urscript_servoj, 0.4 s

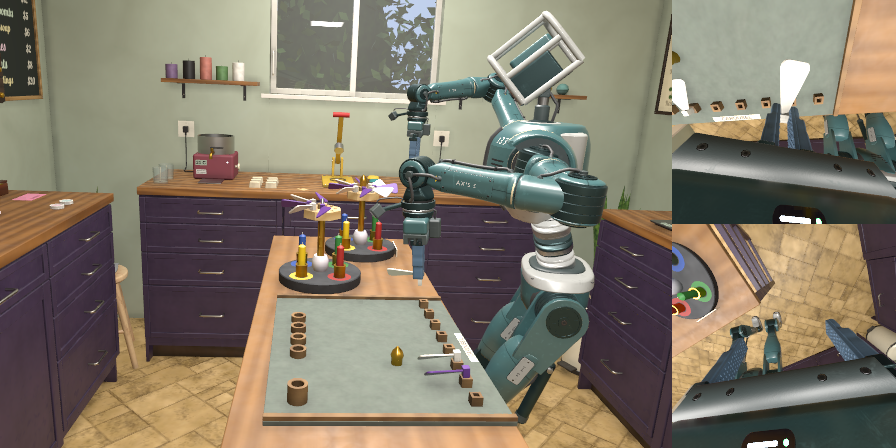R joints -22 128 34 113 -55 83 -141, 383 -291 1139, 0 0 -100, 0 -100 0, 110. L joints 98 102 -95 121 91 -98 18, 278 460 995, -8 0 -100, -2 -100 0, 12. Torso joints 419. Base. Camera 189 1582 1368, 23 -94 -24, -97 -24 4
servoj([-0.3777, 2.2391, 0.5912, 1.9674, -0.9589, 1.4404, -2.4633]) # right
rq_move(0) # right
servoj([1.7127, 1.7827, -1.6647, 2.1058, 1.5948, -1.7027, 0.3089]) # left
rq_move(228) # left
set_torso([0.419])
set_base([0.000, 0.000, 0.0000])

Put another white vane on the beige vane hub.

servoj([-0.3768, 2.2384, 0.5911, 1.9677, -0.9588, 1.4408, -2.4634]) # right
servoj([1.7355, 1.4908, -1.5675, 2.0414, 1.6663, -1.7734, -0.0196]) # left
rq_move(255) # left
set_base([0.000, 0.000, 0.0001])
